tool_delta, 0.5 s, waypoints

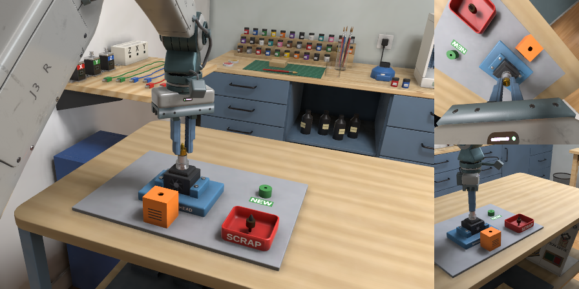R -56 315 689, -1 100 0, -90 0 -43, 15. Camera 1239, 2 41 91, 100 -4 0

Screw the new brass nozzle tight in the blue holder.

R499499501500500632485
